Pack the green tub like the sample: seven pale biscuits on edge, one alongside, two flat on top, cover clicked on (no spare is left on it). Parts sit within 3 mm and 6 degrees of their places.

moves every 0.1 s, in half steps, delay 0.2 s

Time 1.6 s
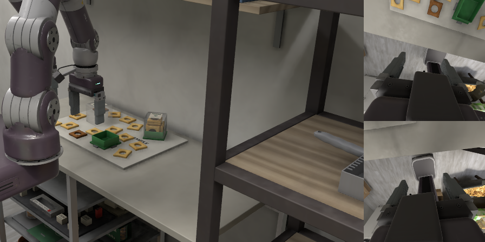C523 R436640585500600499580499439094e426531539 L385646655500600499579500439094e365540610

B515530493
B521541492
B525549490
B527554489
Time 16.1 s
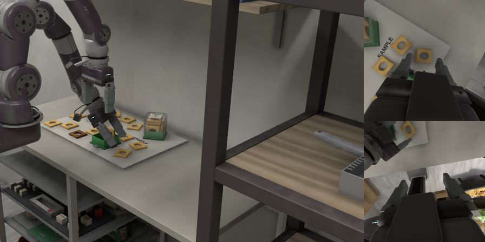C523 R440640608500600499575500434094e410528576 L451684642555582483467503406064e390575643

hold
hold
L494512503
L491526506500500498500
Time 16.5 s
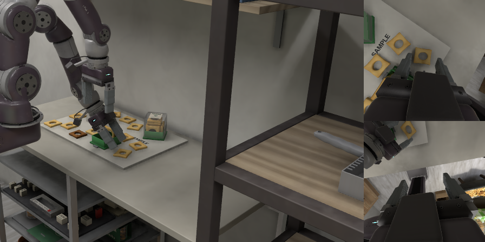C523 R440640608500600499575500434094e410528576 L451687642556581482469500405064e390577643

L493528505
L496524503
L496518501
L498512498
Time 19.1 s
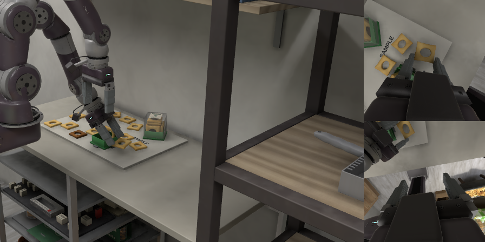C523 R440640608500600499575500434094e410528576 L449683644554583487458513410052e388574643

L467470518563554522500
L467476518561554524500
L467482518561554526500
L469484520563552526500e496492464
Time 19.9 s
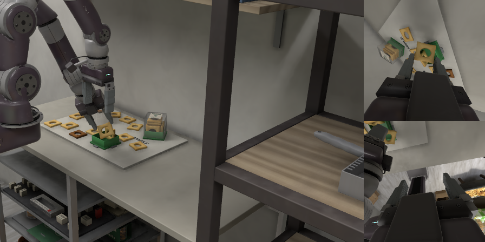C523 R440640608500600499575500434094e410529576 L437673652534589532408538491052e381562628

L476500516563552511500
L480502512554546509500
L483506509544540509500
L487506506532530509500
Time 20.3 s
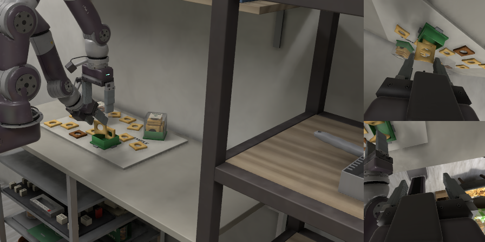C523 R440640608499600499575500434094e410528576 L432672656543572555412520543052e379567623

L491506506521518506500
L492502503513508502500
L496500501
hold
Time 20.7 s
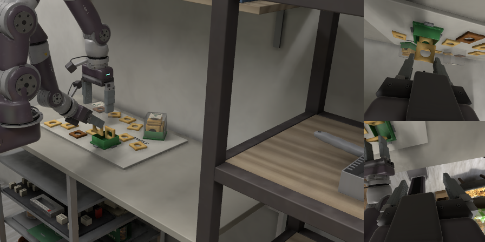C523 R440640608500600499575500434094e410528576 L430673658553559560425500566052e379573622

hold
L508500513498500498500
L521504525497500496500
L528508534495500497500
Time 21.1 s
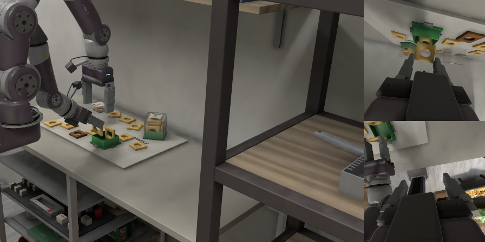C523 R440640608500600499575500434094e410528576 L430674658553559561425500566052e379573622

L531510535495500495500
L523516526
L513522514
L503524506500500498500
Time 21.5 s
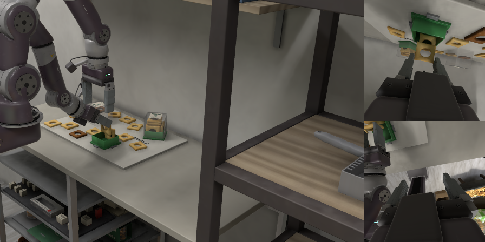C523 R440640608500600499575500434094e410528576 L437676665555559559425505566052e380576627

L498524500
L496520501
L499514504
L499512504
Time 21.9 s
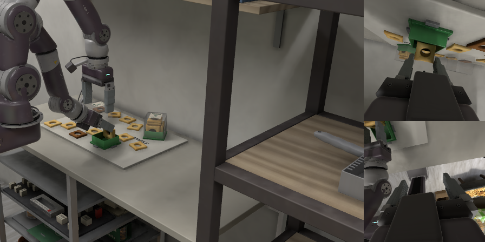C523 R440640608500600499575500434094e410528576 L438682666555559559425505566052e383582629

L498508500
hold
L496500499
hold
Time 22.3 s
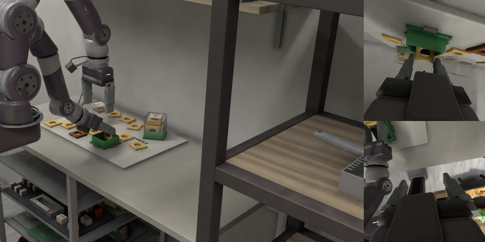C523 R440640608500600499575500434094e410528576 L438684667555559559425505566052e383585629

hold
L498500500498500500511
hold
hold
hold
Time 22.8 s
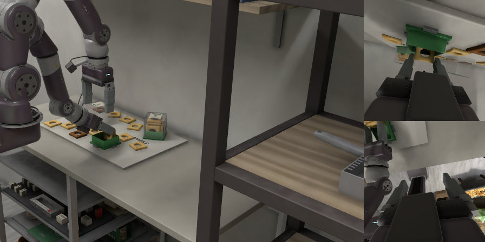C523 R440640608500600499575500434094e410528576 L438684667556559559425505566060e383585629

L496494499
L490482492500502500500
L480470489496502501500
L462472501480492503500
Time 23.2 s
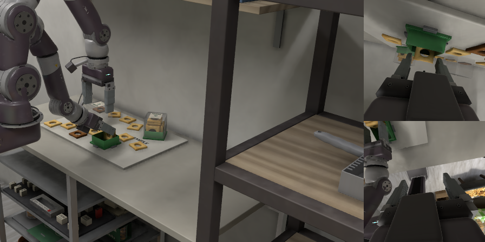C523 R440640608500600499575500434094e410528576 L438684667555559558425506566063e383584629

L443484520462480505500
L427498537444470504500
L417508549431460502500
L406512557428450506500
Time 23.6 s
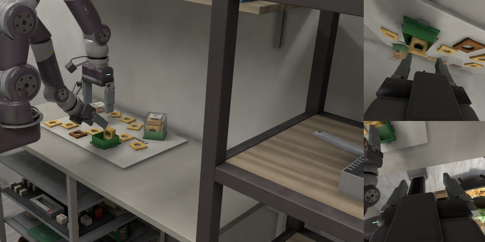C523 R440640608499600499575500434094e410528576 L430679667551568552421513560063e378575632

L399512560429444514500
L400510558432444516500e461484582
Re498500500 L406508555433444514500e479486601
Re498506498 L410508552430444508500e475498612
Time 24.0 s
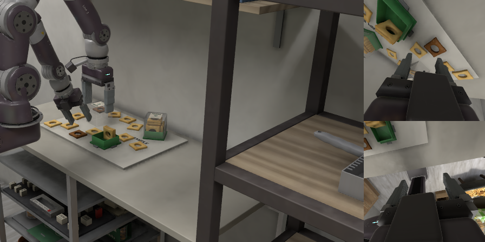C523 R440640608500600499575500434094e410528576 L409682680531593522405529510063e365568647

L410508552427444503500
L412502554428446496500
L416500553431450490500
L427498549440458484500
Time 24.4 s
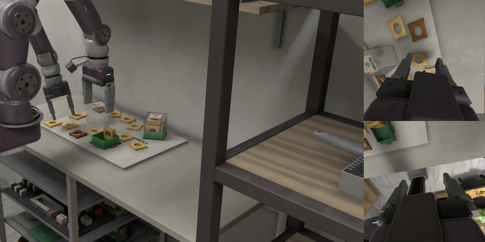C523 R440640608500600499575500434094e410529576 L393683690525596488408519465063e357568669

L440502543450466480500
L458512528465478484500
L476520514480488491500
L493514505491494497500
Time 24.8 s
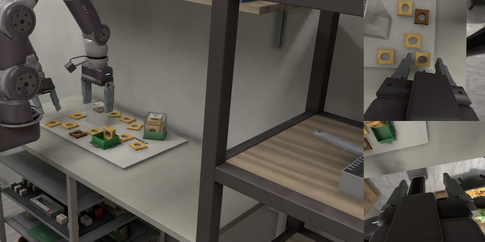C523 R440640608500600499575500434094e410528575 L376684702546577455428502431063e341581687

hold
hold
hold
hold
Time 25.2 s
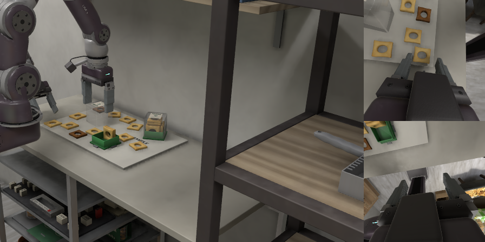C523 R440640608500600499575500434094e410529575 L374686704549573452431499428063e337589691

L500498498
hold
L501498496
hold
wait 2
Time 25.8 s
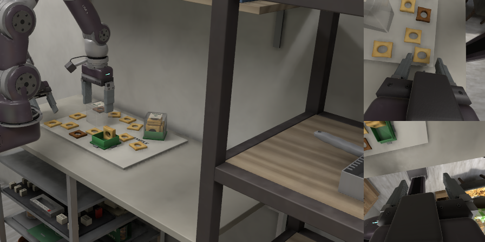C523 R440640608500600499575500434094e410529575 L374686704549573452431500428063e337589691

L504512501
L509524503
L508526501
L504524499502500500500
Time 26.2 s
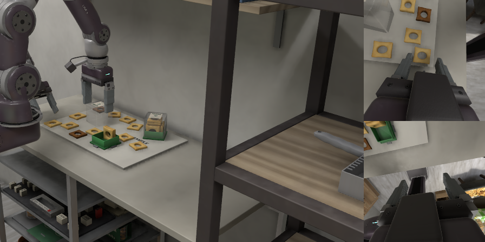C523 R440640608500600499575500434094e410529575 L375687704549573452431500428063e338590691

L502518498
L500512498
hold
hold
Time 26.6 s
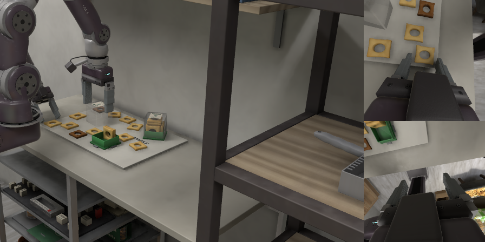C523 R440640608500600499575500434094e410529575 L376693704549573453431500428063e339595692

L500498498500500500497
hold
L500498498500500500497
hold
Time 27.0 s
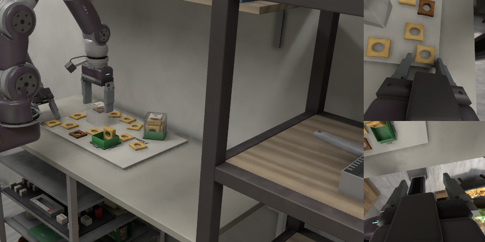C523 R440640608500600499575500434094e410529575 L376694704549573453431500428060e339595692

L500498498500500500497
hold
L500498498500500500497
hold
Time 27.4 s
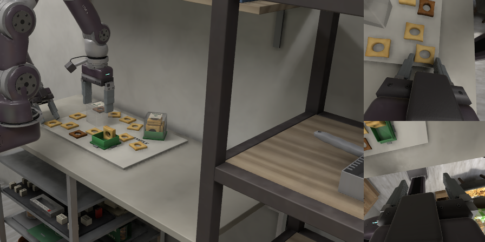C523 R440640608500600499575500434094e410529575 L376694704549573452431500428054e339596692

L500498498502500500497
hold
L499498496500500500500
hold
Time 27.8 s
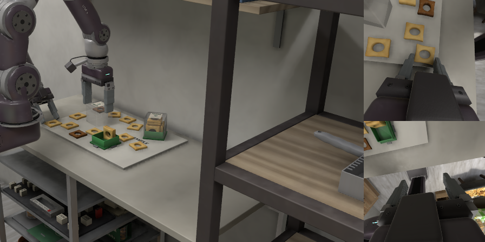C523 R440640608500600499575500434094e410529575 L376694704549573453431500428052e339595692

L500498498
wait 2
L500482498
L501464496504502499500
L515450483513506504500
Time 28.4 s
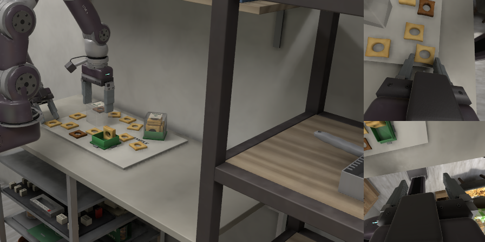C523 R440640608500600499575500434094e410529575 L376694704549573453431500428052e339595692

L532446464526514510500
L553452444545528512500
L569462427561540512500
L574472424567546511500
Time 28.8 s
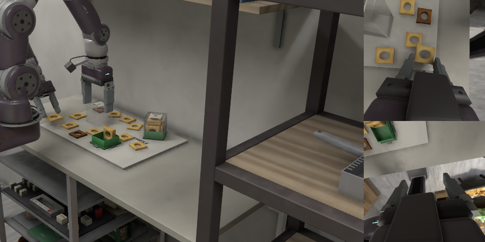C523 R440640609500600499575499434094e410529575 L379685701544579458427505432052e342582687

L572478426568550508500
L570480433568554506500
L566482438566554505500
L571484439565556503500
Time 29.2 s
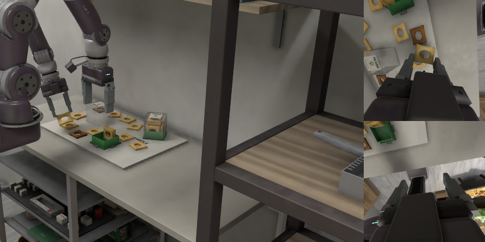C523 R440640608500600499575500434094e410529576 L395679685528595489409524467052e357563664

Re500502500 L574484436565558501500e559490419
Re500504500 L576486434565556501500e567500421
L578488434563554499500
L569490441557548498500
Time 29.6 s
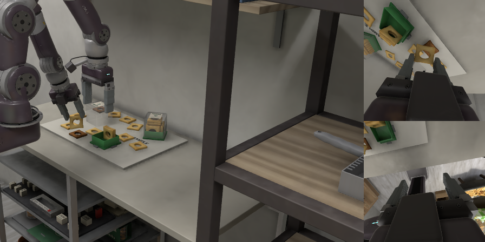C523 R440640608500600499575499434094e410529576 L409676672528592526405523521052e368559644

L558490449550538497500
L542494462538528495500
L528498473525518494500
L514498487511510496500
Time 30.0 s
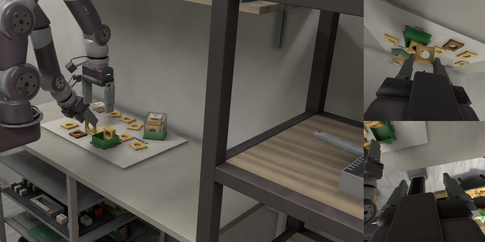C523 R440640608500600499575500434094e410529575 L424674659542576550420505559052e380564628

hold
L498498500500500498500
hold
hold
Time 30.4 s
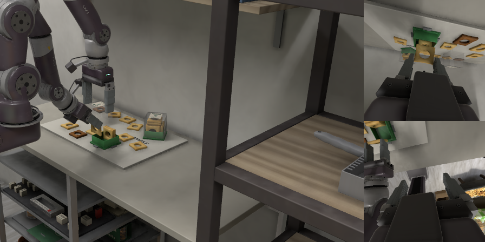C523 R440640608500600499575500434094e410529575 L428673656548569554425500567052e382567623

L498498498500500500500
hold
L503500508
L513504518500500498500
L523508528499500496500
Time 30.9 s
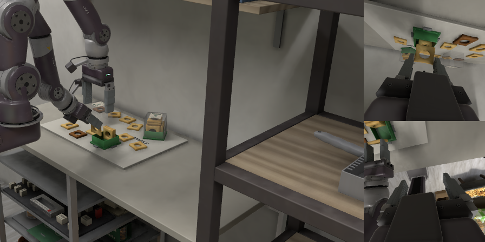C523 R440640608500600499575500434094e410529575 L428673656549568554425500567052e382567623

L531510535497500496500
L526514532497500496500
L516520520
L506524509
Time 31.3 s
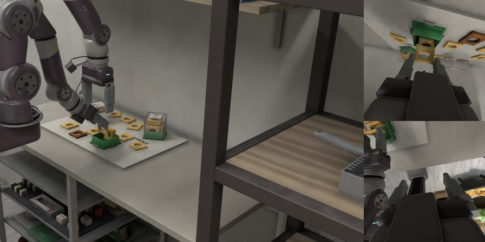C523 R440640608500600499575500434094e410529575 L434676662550568554425503566052e384570627

L501524504
L498520502
L498516502
L496514503
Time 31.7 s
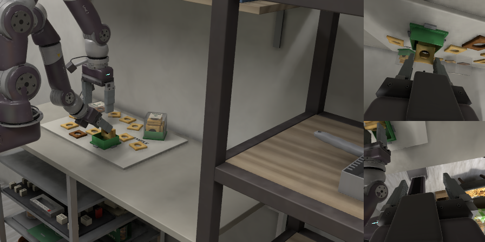C523 R440640608500600499575500434094e410529575 L436681664550568554425503566052e386575630

L496510503
L498506500
hold
hold
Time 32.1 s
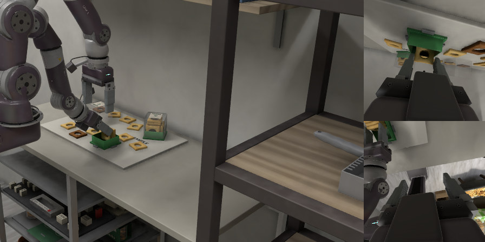C523 R440640608500600499575500434094e410529575 L436684665550568554425503566052e387579631

hold
hold
hold
L496498501
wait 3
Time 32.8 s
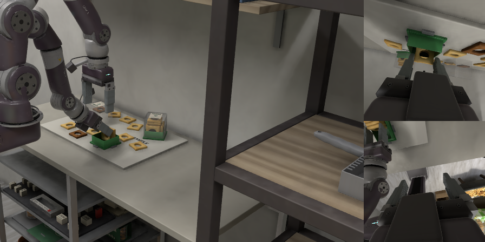C523 R440640608500600499575500434094e410529575 L436685665550568553425503566052e387579631

L498498498500500500512
hold
hold
hold
L493490497
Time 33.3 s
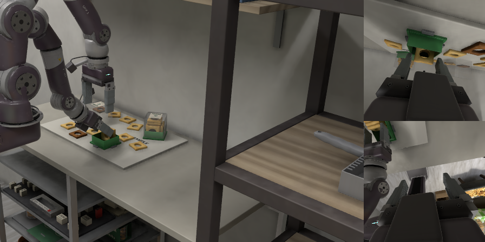C523 R440640608500600499575500434094e410529575 L436685665550568553425503566064e387579631

L486474490
L475462496492494501500
L465456518479480506500
L455456546463464508500
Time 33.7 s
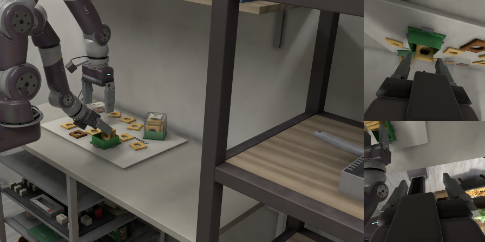C523 R440640608500600499575500434094e410529575 L434681664550568553425503566064e386576630

L449462566449450509500
L450472572441444502500
L453480571435444491500
L457486568436444481500
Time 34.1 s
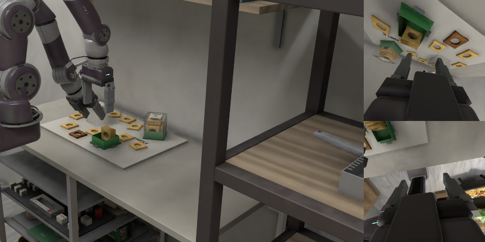C523 R440640608500600499575500434094e410529575 L425673674532585542409515539064e379562638

L457492568437444474500
L457496568436446473500
L459498570437448474500
L458504576433452479500
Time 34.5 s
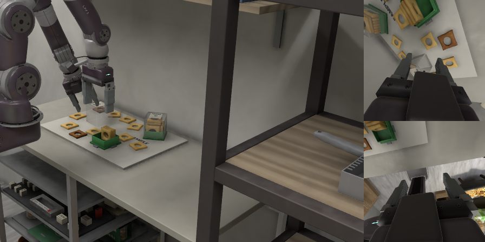C523 R440640608500600499575500434094e410529575 L417671687533593515406534493064e371556657

L455510581428454484500
L448520586428462492500
L445532591431470502500
L445542583444478506500
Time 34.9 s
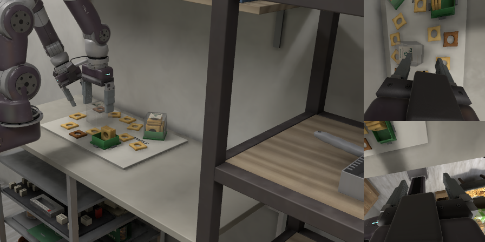C523 R440640608500600499575500434094e410529575 L409672704547586484424531443064e360565680

L457546568462486505500
L471544546480492499500
L488538524495496497500
L497526509501498496500
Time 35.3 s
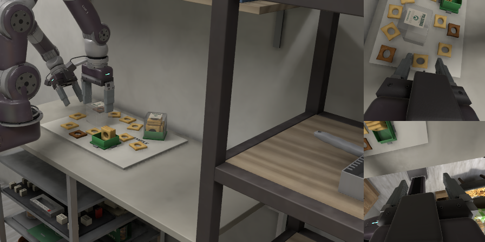C523 R440640609500600499575500434094e410529575 L397681724551574457436499423064e350593696

hold
hold
L504498499
L502498500502500500500
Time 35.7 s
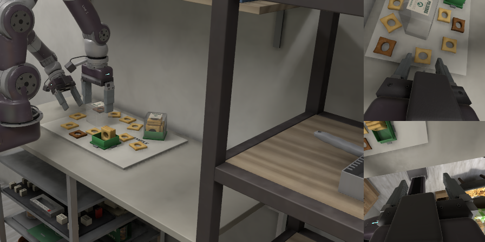C523 R440640608500600499575500434094e410529575 L395686726553573456437499422064e347605697

hold
hold
hold
hold
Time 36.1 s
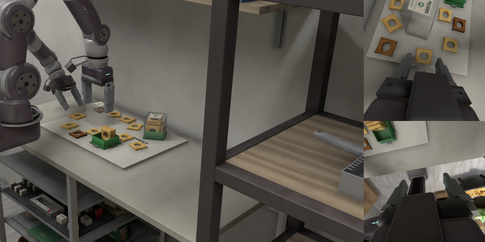C523 R440640608500600499575500434094e410529575 L396686726553573457437500422064e348604697

L501498496
hold
L501496496
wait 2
L500512498
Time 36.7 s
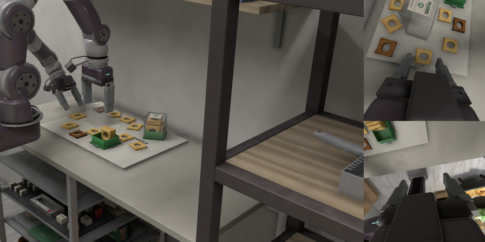C523 R440640608500600499575500434094e410529575 L396686726553573457437500422064e348604697

L500526498
L500528498
L500522498
L500518498
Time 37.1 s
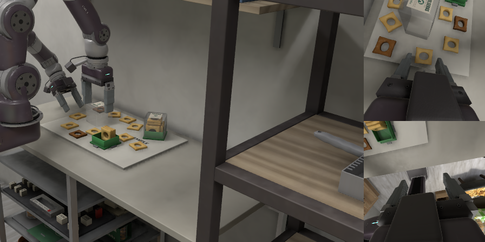C523 R440640608500600499575500434094e410529575 L396689726553573457437500422064e348607697

L500512498
hold
hold
L499498496500500500497
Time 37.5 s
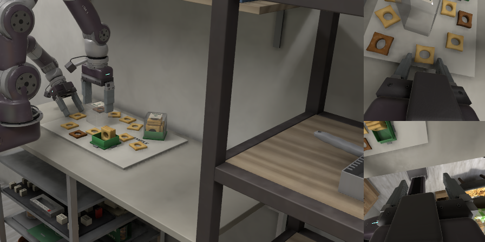C523 R440640608500600499575500434094e410529575 L396693726553573457437500423064e348613697

hold
L500498498500500500497
hold
L500498498500500500497
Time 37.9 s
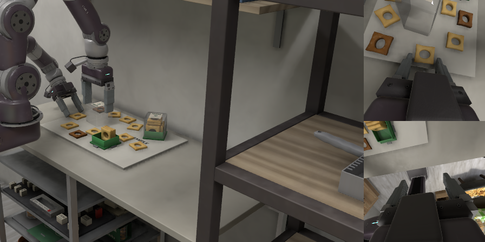C523 R440640608500600499575500434094e410529575 L396694726553573457437500422061e348613697

hold
L499498496502500500497
hold
L500496498500500500497
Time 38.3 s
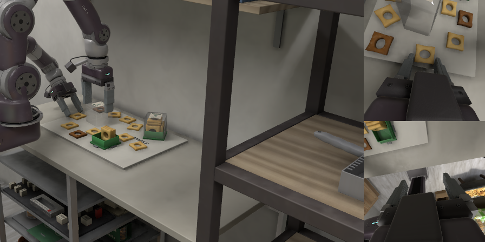C523 R440640608500600499575500434094e410529575 L396694726553573457437500423055e348613697

hold
hold
L499498496
hold
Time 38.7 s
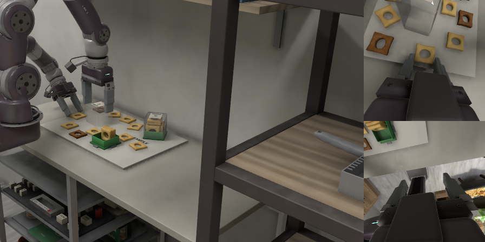C523 R440640608500600499575500434094e410529575 L396694726553573457437500422052e348613697

hold
L500498498500500500497
hold
hold
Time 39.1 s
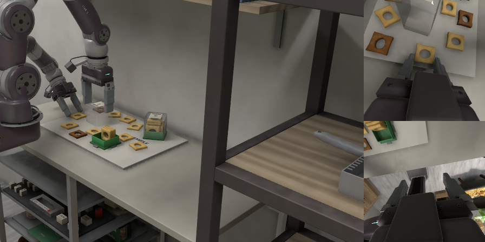C523 R440640608500600499575500434094e410529575 L396694726553573457437500422052e348613697

L499480496
L499460496
L501436496
L503418491
